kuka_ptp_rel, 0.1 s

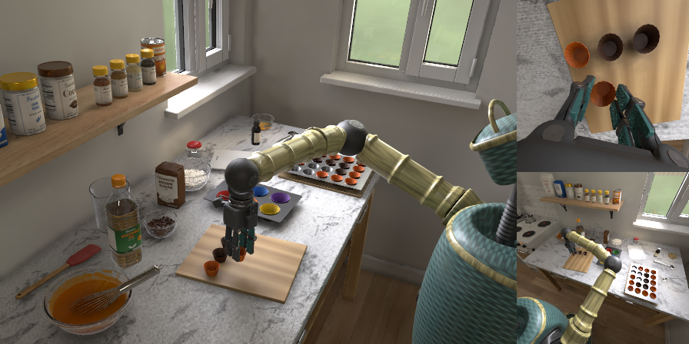R joints 108 5 92 89 107 93 -83, 644 242 93, 1 0 -100, -21 -98 0, 38. Torso joints 435. Base. Camera 18 1096 913, 49 -73 -48, -82 -57 4

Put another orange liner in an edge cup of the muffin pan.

PTP_REL {A1 -0.01, A2 3.02, A3 -0.18, A4 1.95, A5 -0.09, A6 0.02, A7 -0.55}
GRIP(36.9)
